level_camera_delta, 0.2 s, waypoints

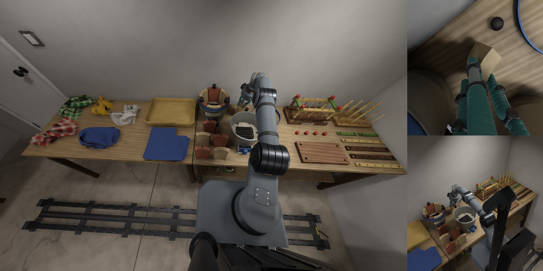R 300 770 786, -5 95 30, 100 2 9, 32. Base. Camera 899, 0 84 54, 100 0 0

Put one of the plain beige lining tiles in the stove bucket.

R500482500500500500468 B500500500
